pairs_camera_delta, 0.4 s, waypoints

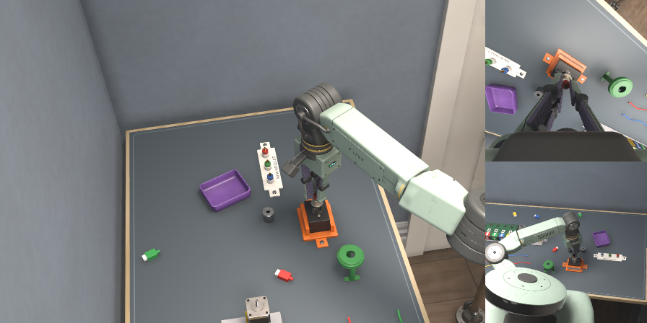R 157 63 1392, 8 67 74, 62 54 -56, 12. Base. Camera 1190, -8 -67 -74

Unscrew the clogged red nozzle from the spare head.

position x=+1 y=-1 z=-2 rotation rx=-3.9 ry=-32.9 rz=-35.9 grip=-12 | base forward=+1 left=+0 turn_left=+0.0
